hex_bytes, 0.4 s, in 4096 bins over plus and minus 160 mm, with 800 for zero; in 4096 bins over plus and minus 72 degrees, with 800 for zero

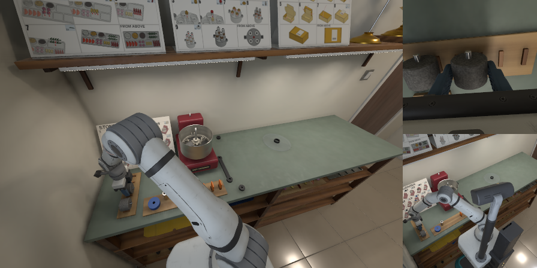R -388 683 386, 0 100 0, -21 0 98, 55. Base. Camera 731, 0 63 78, 100 0 0

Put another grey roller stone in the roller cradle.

7278474D08027FE843990800800800
